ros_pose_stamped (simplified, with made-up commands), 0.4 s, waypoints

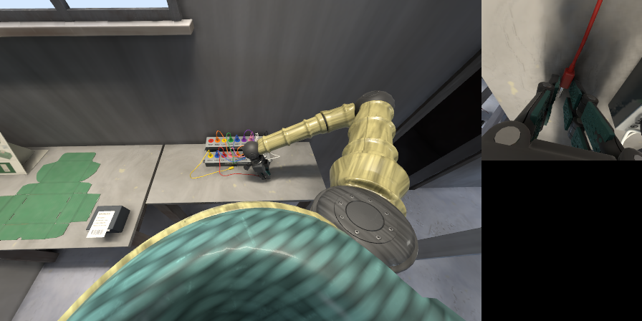R 447 -401 30, -26 -31 -91, 77 -64 1, 18. Base. Head -30 54. Camera 112 -38 836, 50 -29 -81, -51 -86 0
pose: {position: {x: 0.4465, y: -0.4015, z: 0.0297}, orientation: {x: 0.887, y: 0.413, z: -0.187, w: 0.091}}
gripper: {position: 0.0182}
base: {forward: 0.0000, left: 0.0000, turn_left: 0.000}
head: {pan: -0.532, tilt: 0.950}

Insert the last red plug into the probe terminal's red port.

pose: {position: {x: 0.4604, y: -0.3834, z: 0.0322}, orientation: {x: 0.828, y: 0.387, z: -0.365, w: 0.174}}
head: {pan: -0.529, tilt: 0.948}
